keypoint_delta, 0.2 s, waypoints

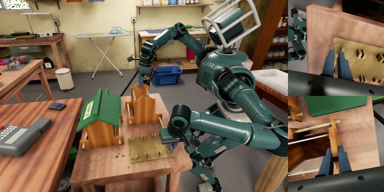R -33 402 828, -26 97 -4, -16 0 99, 12. L 106 523 472, -4 97 25, -99 0 -16, 9. Base. Camera 560, -1 50 87, 100 2 0

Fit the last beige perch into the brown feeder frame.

R499499500500501512504501488 L498500505509500503491500501 B500501500
